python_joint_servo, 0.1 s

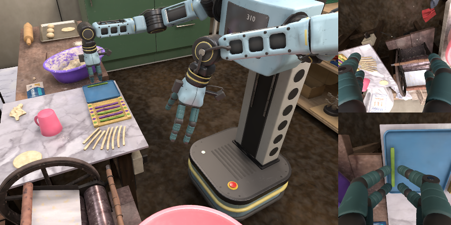R joints 54 45 -41 55 58 -93 -86, 555 -451 650, 0 0 -100, 9 100 0, 9, tips 19 -13 131, 19 12 131, -19 13 131, -19 -13 131. L joints -44 131 45 122 98 -55 -49, 471 171 801, 31 -13 -94, 38 92 0, 112, tips 19 66 131, 19 -66 131, -19 -66 131, -19 66 131. Torso joints 487. Base. Camera 749 654 1259, -37 -70 -61, -88 47 -1
right.servo_j([0.946, 0.792, -0.711, 0.964, 1.009, -1.616, -1.508])
right.gripper.move(0.009)
right.move_thumb(0.019, -0.013, 0.131)
right.move_index(0.019, 0.012, 0.131)
right.move_middle(-0.019, 0.013, 0.131)
right.move_ring(-0.019, -0.013, 0.131)
left.servo_j([-0.771, 2.284, 0.793, 2.124, 1.702, -0.956, -0.848])
left.gripper.move(0.112)
left.move_thumb(0.019, 0.066, 0.131)
left.move_index(0.019, -0.066, 0.131)
left.move_middle(-0.019, -0.066, 0.131)
left.move_ring(-0.019, 0.066, 0.131)
torso.move(0.487)
base.move(0.000, 0.000, 0.000)

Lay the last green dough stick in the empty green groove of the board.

right.servo_j([0.943, 0.790, -0.799, 1.046, 0.862, -1.626, -1.401])
right.gripper.move(0.010)
right.move_index(0.019, 0.013, 0.131)
left.servo_j([-0.772, 2.284, 0.793, 2.123, 1.703, -0.957, -0.849])
